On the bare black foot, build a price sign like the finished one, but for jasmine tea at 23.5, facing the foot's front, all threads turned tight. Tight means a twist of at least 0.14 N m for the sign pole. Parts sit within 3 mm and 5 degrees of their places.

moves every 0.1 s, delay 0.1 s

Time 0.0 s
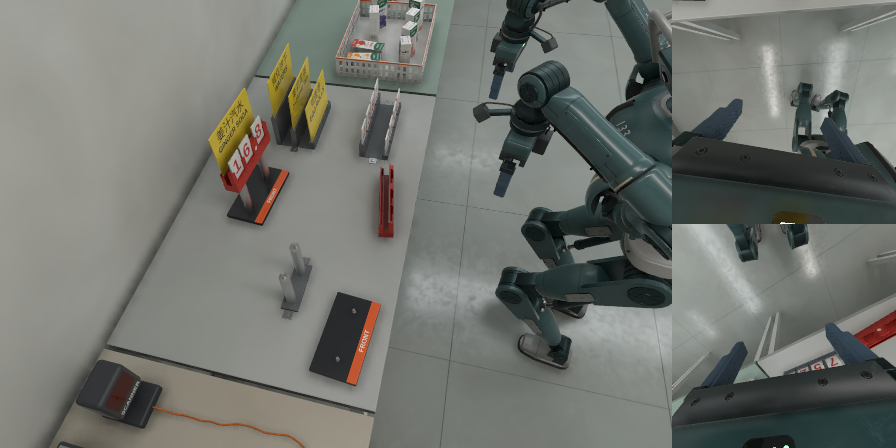C555 R588688488499600500449500414110e650646529 L572677403501600500551499586110e614643345

hold
R500498500 L500498500
R500494500e500494500 L500494500e500494500
R500488500e500487500 L500488500e500487500
R500482500e500481500 L500482500e500481500
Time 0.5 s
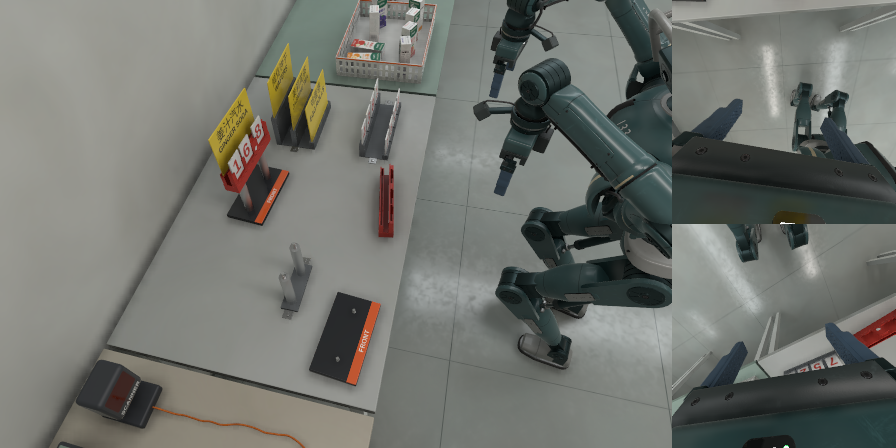C555 R588685488499600500449500414110e650644529 L572674403501600500551499586110e614640345

R500477500e500479500 L500477500e500479500
R500472500e500477498 L500472500e500476502
R500475500e500477499 L500475500e500477501
R500478500e500478500 L500479500e500478500
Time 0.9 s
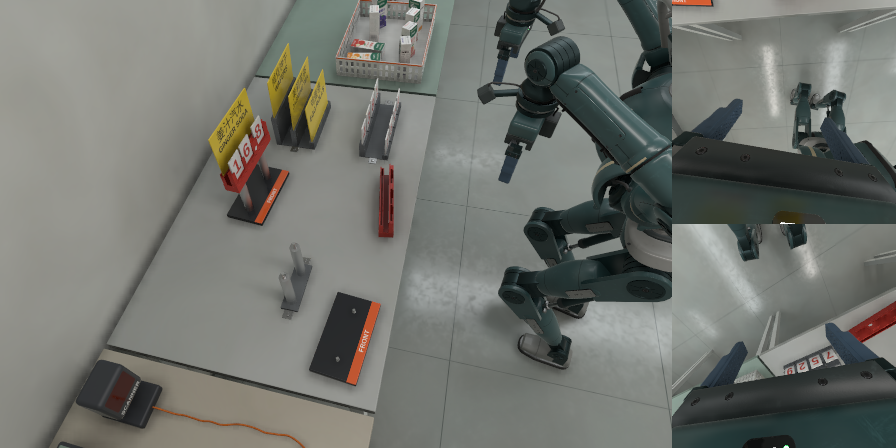C555 R588675488499600500449499414110e650634528 L572664403501600500551499586110e614631345

R500478500e500478500 L500478500e500478500
R500479500e500478500 L500478500e500478500
R500479500e500478500 L500478500e500478500
R500479500e500479500 L500479500e500478500
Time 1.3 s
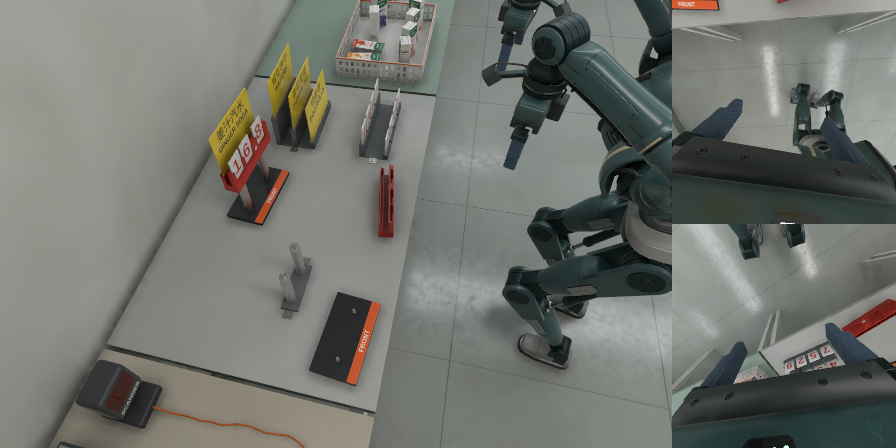C555 R588666488499600500449500414110e650625528 L572655403501600500551499586110e614622345

R500478500e500479500 L500478500e500478500
R500478500e500479500 L500479500e500479500
R500478500e500479500 L500479500e500479500
R500480500e500479500 L500480500e500480500
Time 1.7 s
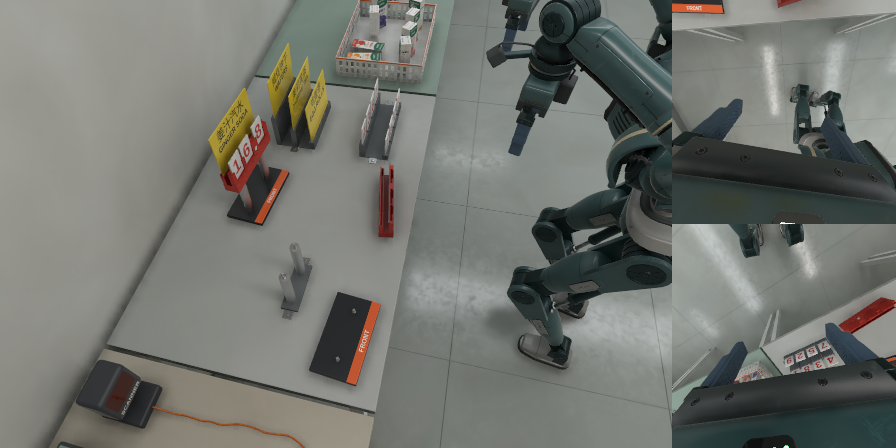C555 R588657488499600500449499414110e650616528 L572646403501600500551499586110e614613345

R500481500e500480501 L500481500e500480499
R500480500e500479501 L500480500e500479499
R500479500e500478500 L500479500e500479500
R500480500e500479500 L500479500e500479500
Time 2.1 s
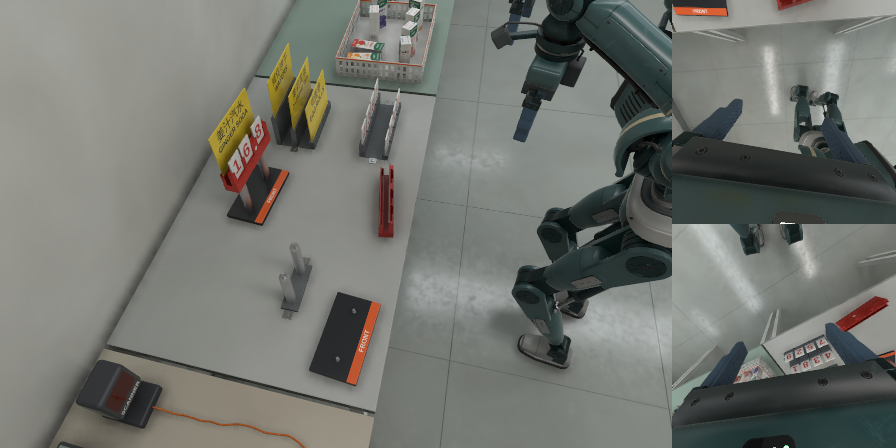C555 R588648488499600500449500414110e650608529 L572637403501600500551499586110e614604345

R500483500e500480501 L500483500e499480499
R500489500e500485502 L500489500e499485498
hold
hold
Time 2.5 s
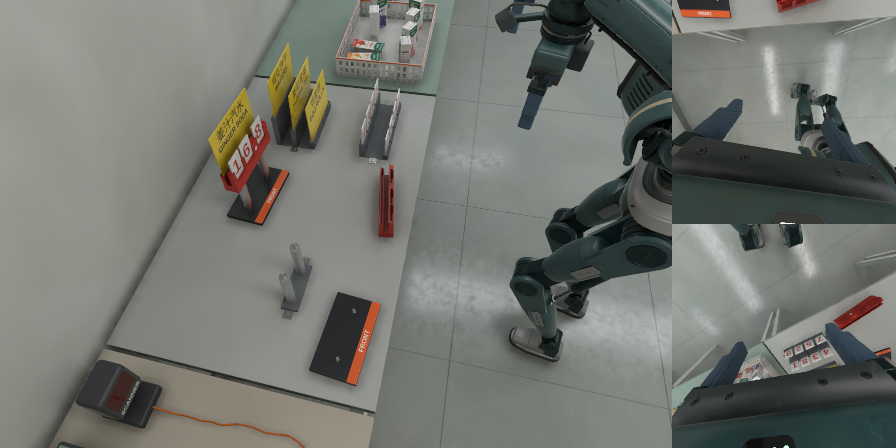C555 R588643488499600500449499414110e650601529 L572632403501600500551499586110e614598345

hold
hold
R500499500
hold
B503502504
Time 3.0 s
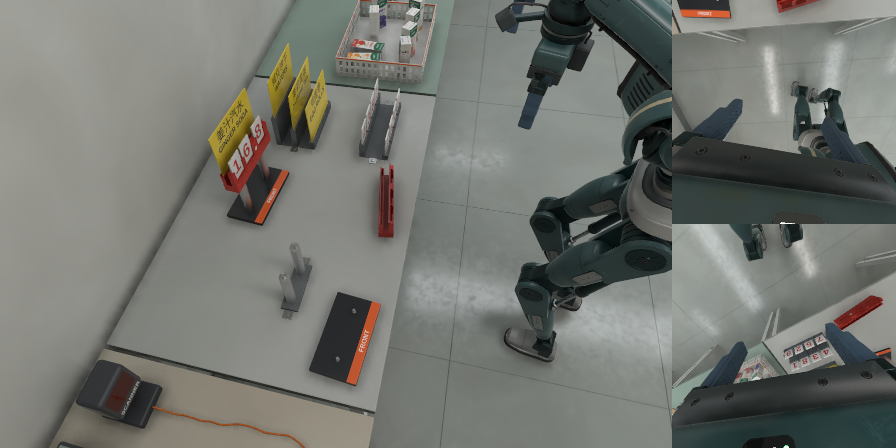C555 R588643488499600500449499414110e650602529 L572632403501600500551499586110e614598345

B507507512
B513512521
B518517529
B523522537
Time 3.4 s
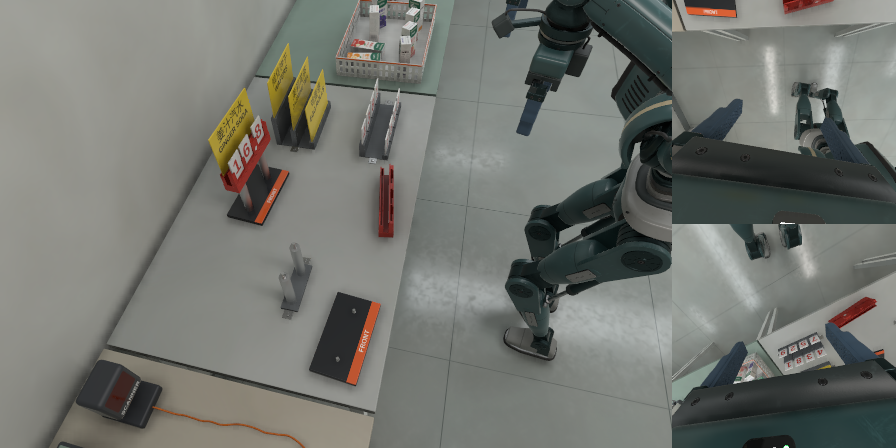C555 R581643484499600500453499412110e644602527 L569632398501600500547499588110e613598342

B527526544
B530530551
B534534557
B537537563
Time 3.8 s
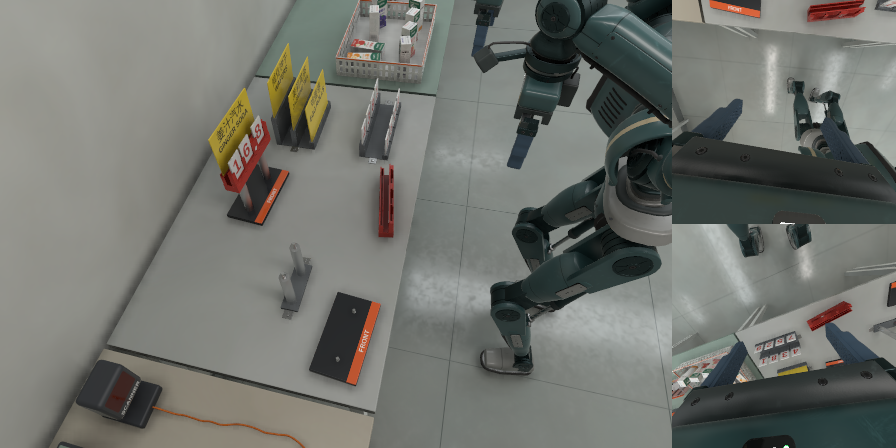C555 R557643463499600500467499406110e611602515 L558632377501600500533499594110e611598327

B539539566
B539540568
B540541569
B541542570
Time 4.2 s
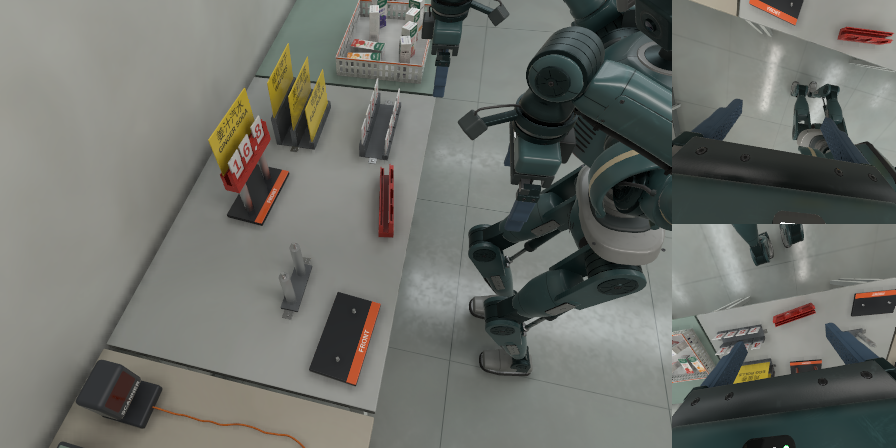C555 R532643432499600500486500401110e575602494 L550632348501600501514499599110e611598309

B541542570
B540541569
B538539565
B536537562
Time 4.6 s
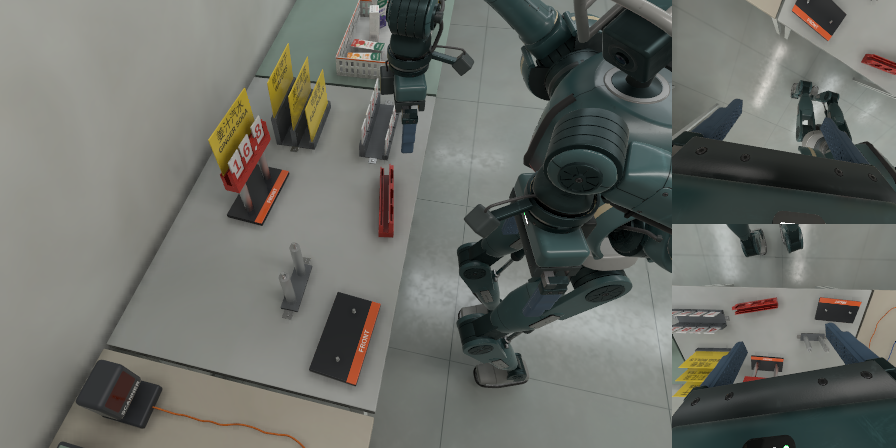C555 R513643397500600500506500400110e543602465 L547632317501600501494499600110e615598292

B534534557
B531530551
B527526544
B522521536
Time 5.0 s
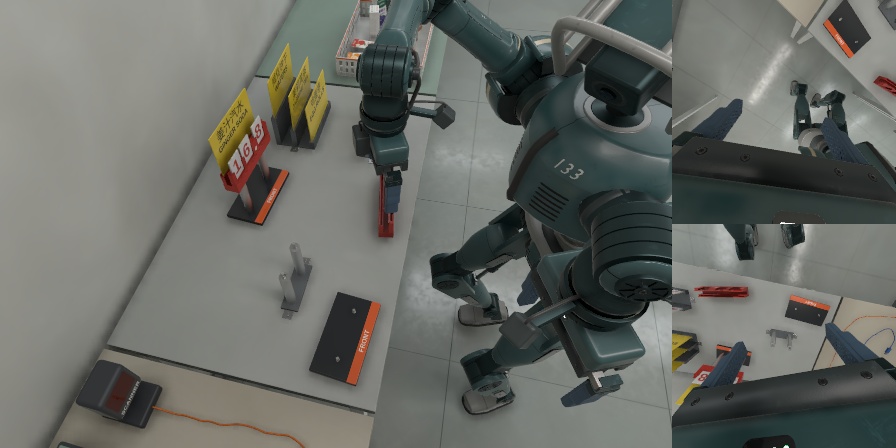C555 R504643367500600500521500402110e523602439 L549632293501600501479499598110e620598279

B517517529
B512512521
B507507513
hold
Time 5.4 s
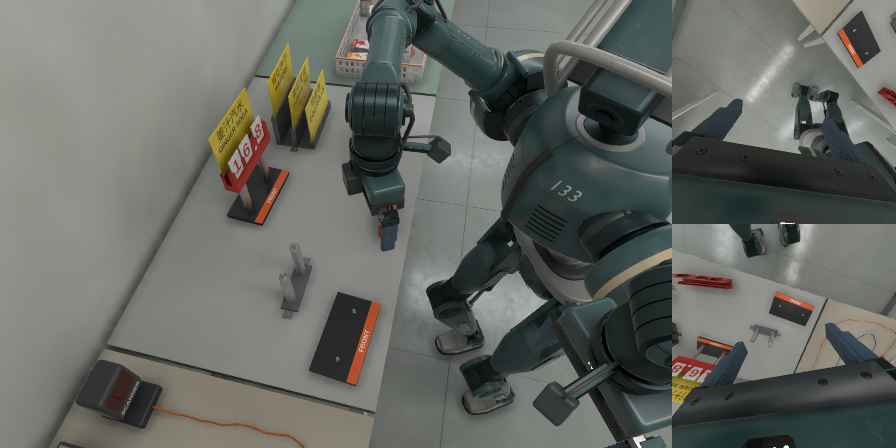C555 R501643353500600500527500404110e515602427 L552632283500600501473499596110e623598273

hold
hold
hold
hold
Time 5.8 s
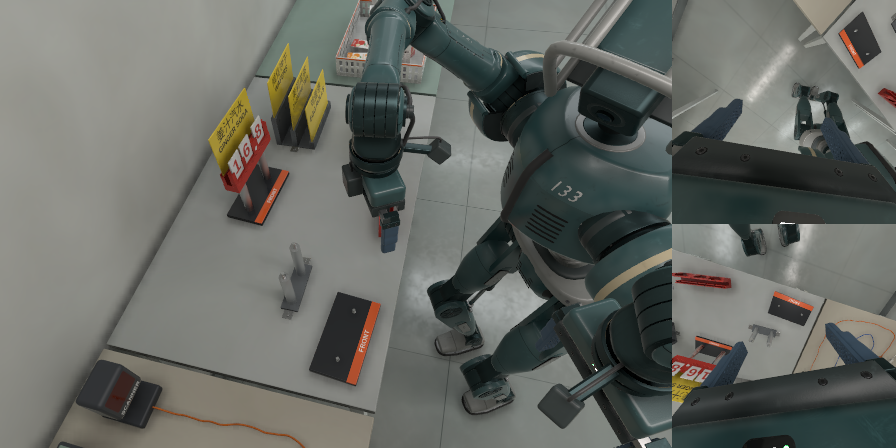C555 R502643354500600499527499404110e515602427 L552632284500600501473499596110e623598273

R491513503500500500460
R481526507500500500460
R472537510500500500460
R468542511500500500460
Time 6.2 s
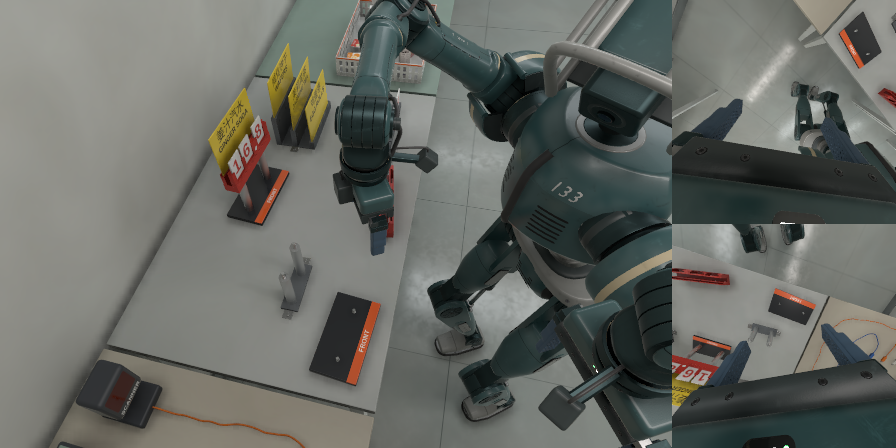C555 R495652356500600499527499404090e511606429 L552632284500600501473499596110e623598273

R468545512500500500460e485521508
R468544512500500500465e487520506
R468543511
R467543511
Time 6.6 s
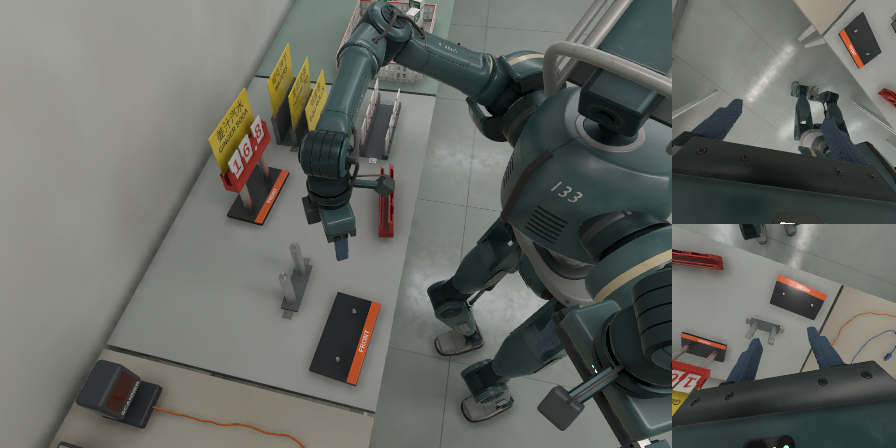C555 R481671360500600499527500404054e505615432 L552632283500600501473499596110e623598273

R468543512
R468543512
R468543511500500500500
R467543511
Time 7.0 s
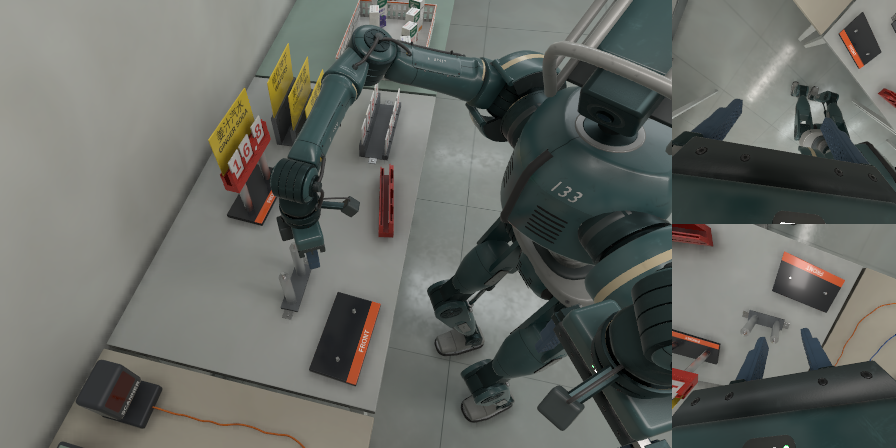C555 R467688364500600499527499404046e500627432 L552632283500600501473499596110e623598273

R467544511
R468541511e494525491
R473534510
R480524507
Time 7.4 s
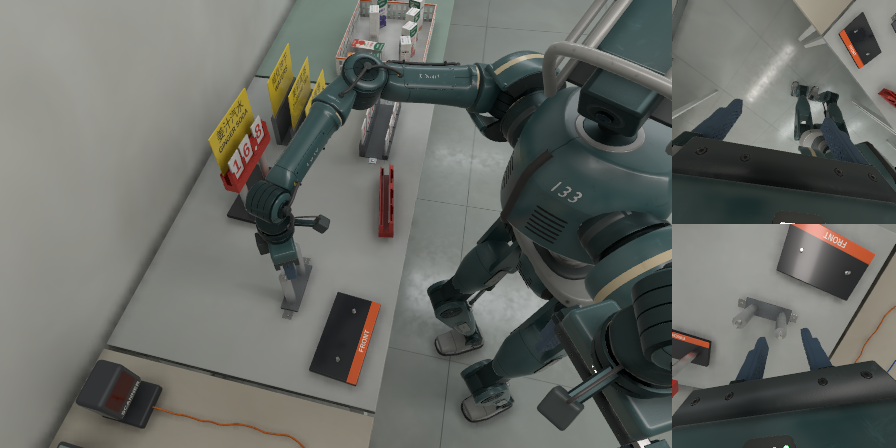C555 R454705368500600500527500404046e498638428 L552632283500600501473499596110e623598273

R489513504
R495506501
hold
hold
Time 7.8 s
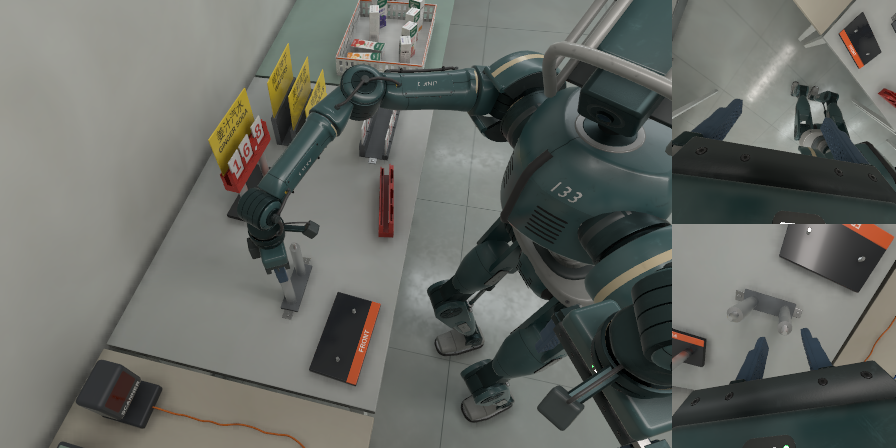C555 R451709369500600500527500404046e497641427 L552632283500600501473499596110e623598273

hold
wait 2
R500513500
R500527499
R501536499501500501500
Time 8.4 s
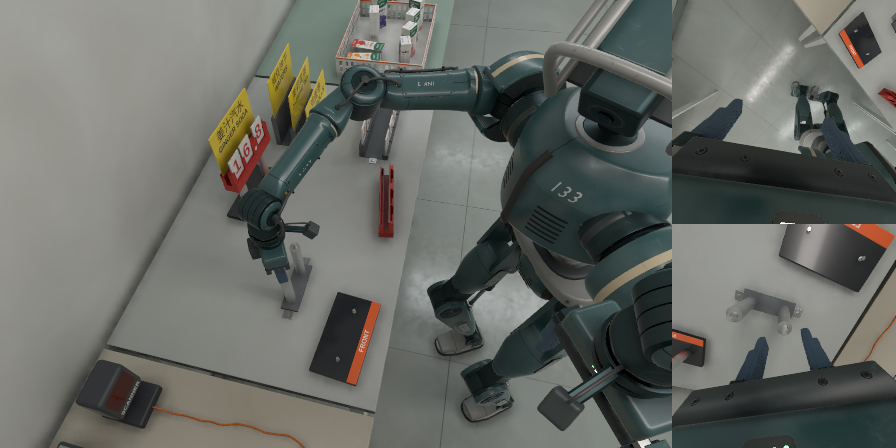C555 R451712369500600499527500404046e497643427 L552632283500600501473499596110e623598273

R500534500
R501531500
R500526500
R500516500
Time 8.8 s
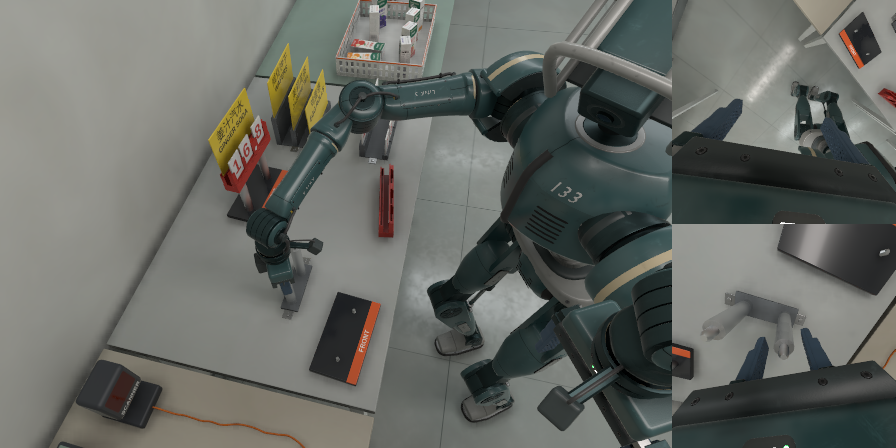C555 R451726369499600500527501404046e497650425 L552632283500600501473499596110e623598273

hold
hold
R500499500500500500470
hold
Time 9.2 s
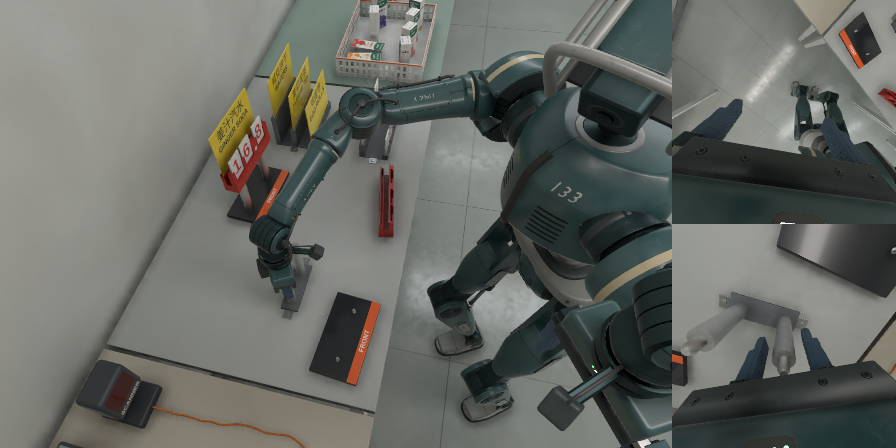C555 R451729369499600500527501404046e497651425 L552632283500600501473499596110e623598273

hold
hold
hold
hold
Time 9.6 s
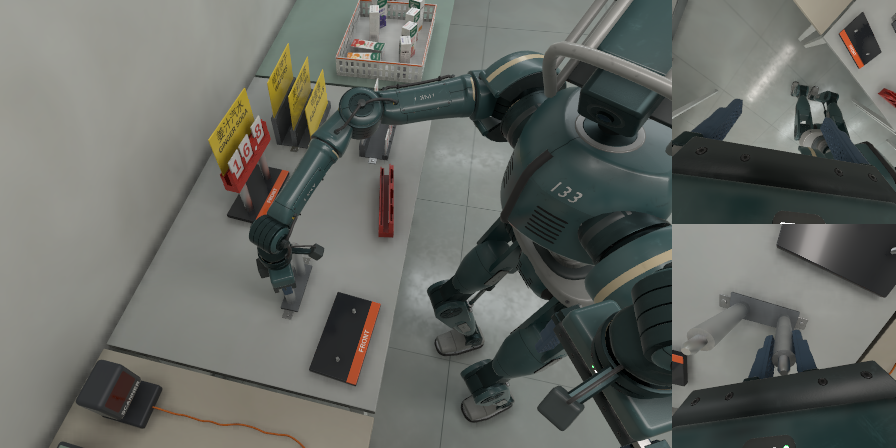C555 R451728369499600500527501404024e497651425 L552632283500600501473499596110e623598273

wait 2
R500486499500494499500
R503473496500487499500
R511472484500481499500
R521483471500477499500
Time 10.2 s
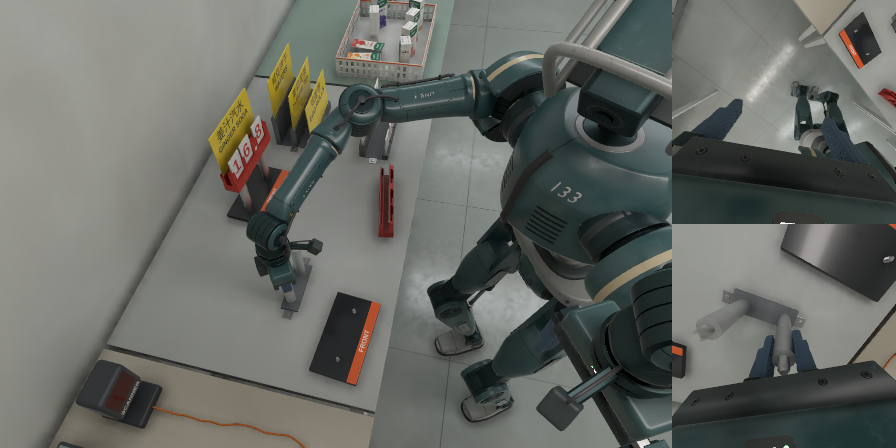C555 R452722368499600500538500408024e497647425 L552632283500600501473499596110e623598273

R527492460500476500500e504492478
R529497458500477500500
R530500457500478500500
R529500458499479500500
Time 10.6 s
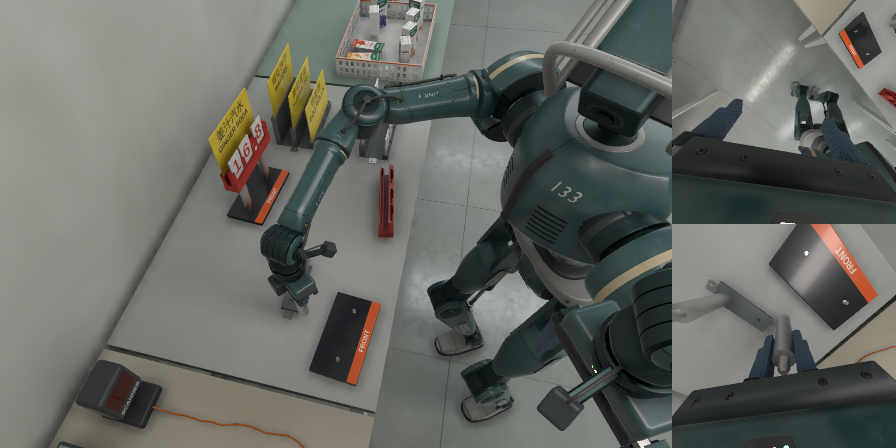C555 R464719352500600500567500426024e499646415 L552632283500600501473499596110e623598273

R529502458499481500500
R529505459500485500500
R523507467500492500500
R516507477500497500500
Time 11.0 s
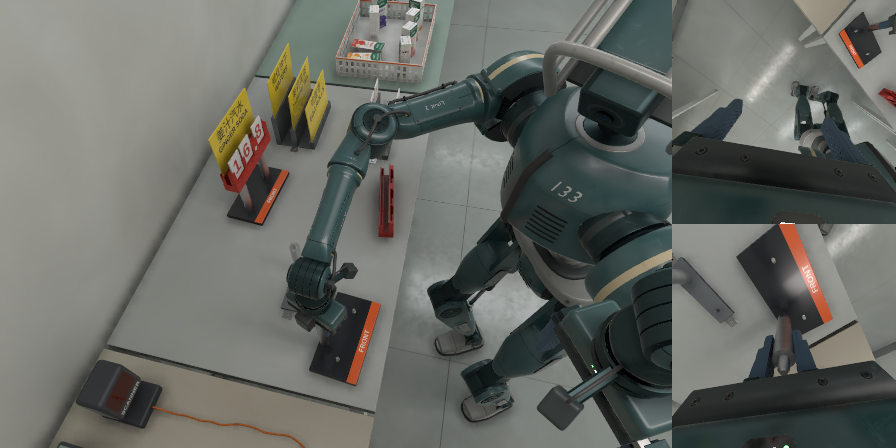C555 R476720336500600500583500444024e504648403 L552632283500600501473499596110e623598273

R508504488
R504502494
hold
hold
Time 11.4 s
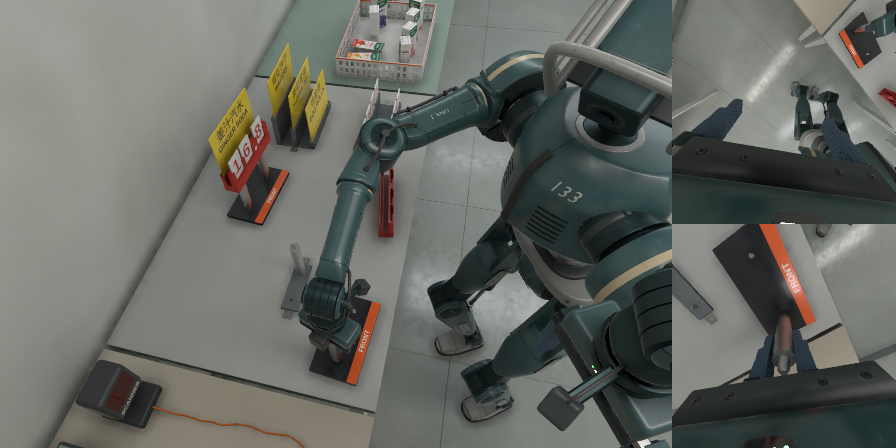C555 R480722331500600500583500445024e505649400 L552632283500600501473499596110e623598273

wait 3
R500501500
R500503500
R501505500
R500506500
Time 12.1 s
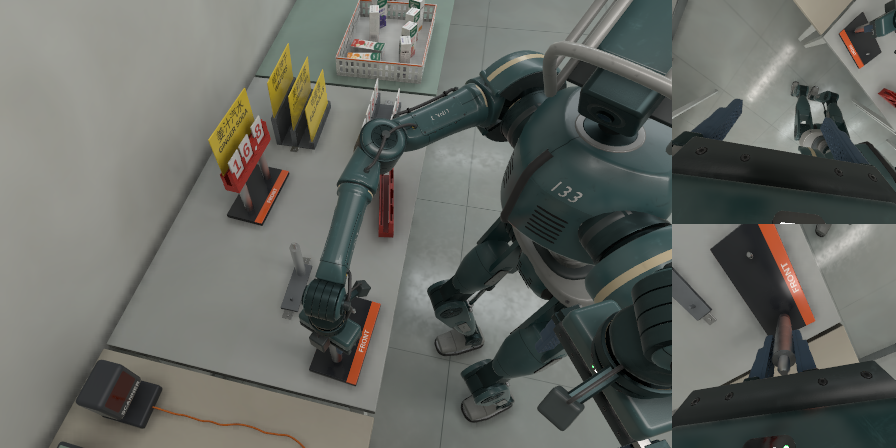C555 R480723331500600500583500445024e505650400 L552632283500600501473499596110e623598273

R500506500
R500506500
R500506500
R500506500
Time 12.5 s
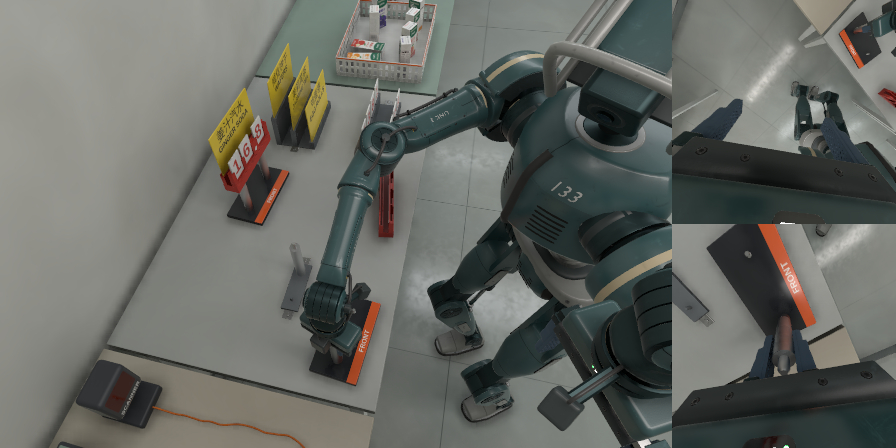C555 R480725331500600500583500445024e505652399 L552632283500600501473499596110e623598273

R500500500
hold
hold
hold
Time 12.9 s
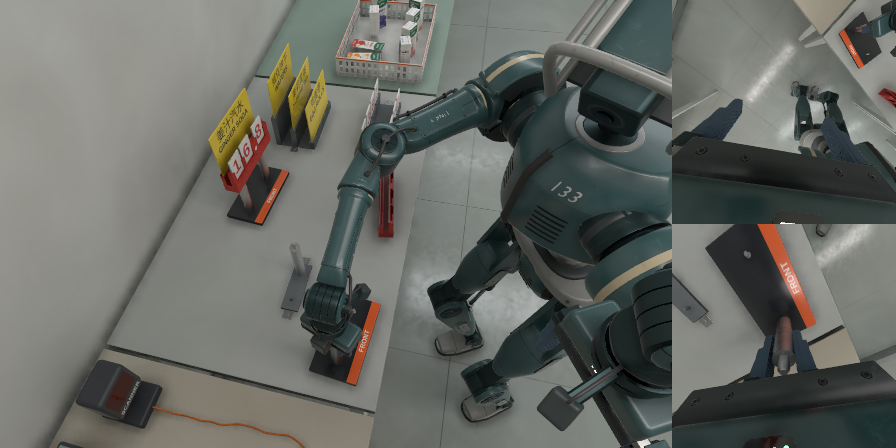C555 R480725331500600500583500445024e505651399 L552632283500600501473499596110e623598273

hold
hold
R500500500500504500500
R500500501500524500500
R500500501500546500500
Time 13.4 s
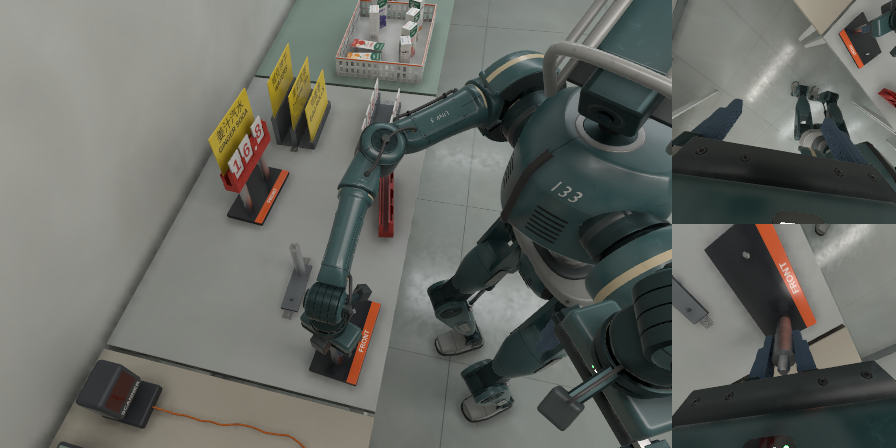C555 R480725331500600500576500435024e505651399 L552632283500600501473499596110e623598273

R500500501500559500500
R500500500500561500500
R500500500500561500500
R500500500500561500500
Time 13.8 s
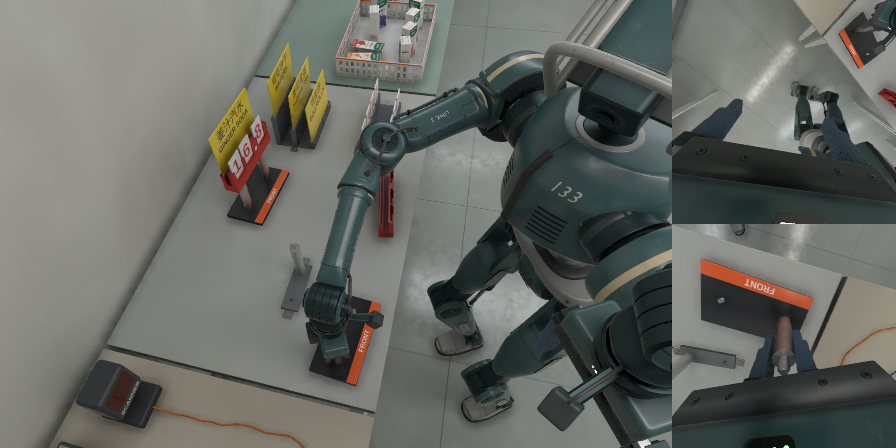C555 R480725331500600499501499400024e505650399 L552632283500600501473499596110e623598273

R500500501501562500500e502493498
R500500501501562500500
R500500501501561500500
R500500501501561500500
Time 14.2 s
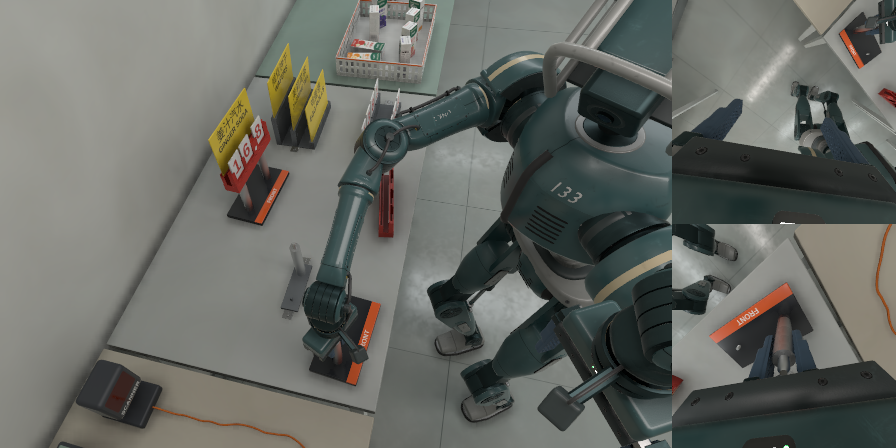C555 R480725331500600499424500435024e506648399 L552632283500600501473499596110e623598273

R500500501501561500500
R500500501501561500500
R500500501501561500500
R500500501501561500500
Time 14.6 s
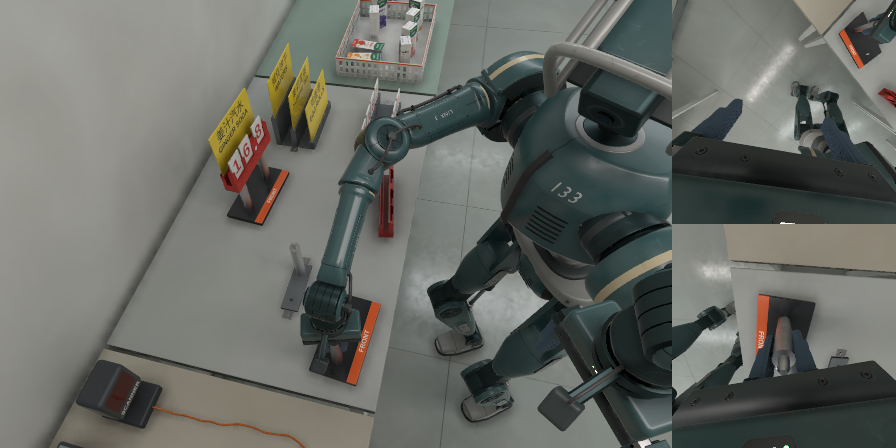C555 R480725331500600498401500516024e506646398 L552632283500600501473499596110e623598273

R500500501501562499500
R500500501501562499500e499505500
R500500501501562499500
R500500501501561499500
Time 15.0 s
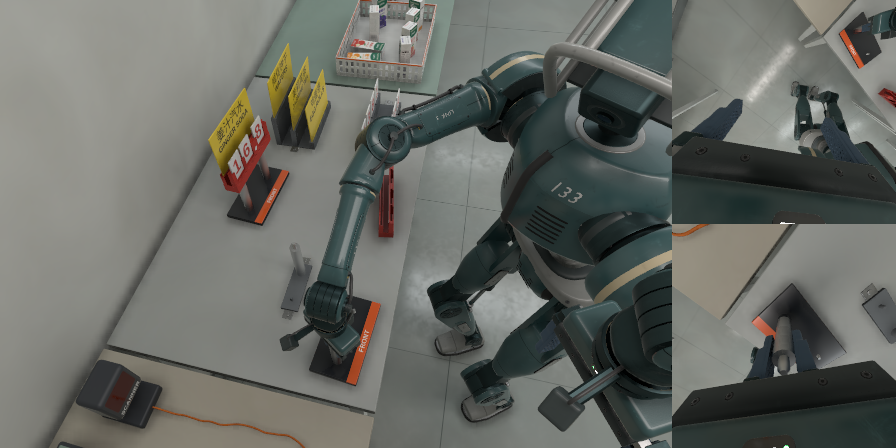C555 R480725331499600499450501586024e506646398 L552632283500600501473499596110e623598273

R500500501501561499500e500502497
R500500501501562499500
R500500501501561499500
R500500501501561500500e500502499
